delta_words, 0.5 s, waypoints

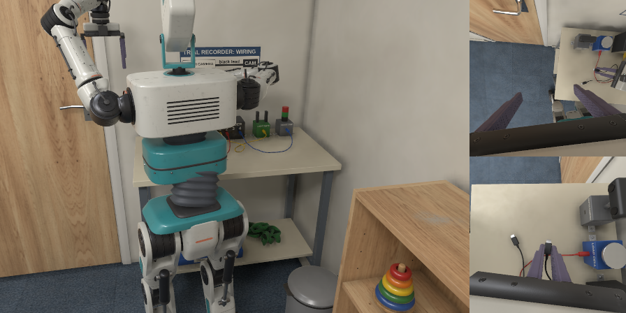R -219 608 1609, -29 96 0, -3 -1 100, 16. L -512 280 1497, 0 100 0, 90 0 43, 128. Base. Camera 701, 1 41 91, 100 -2 0

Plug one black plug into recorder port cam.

R right 63 down 2 away 38 tipaway 2 cw 43 tipleft 6 close 16 L right 0 B500500500
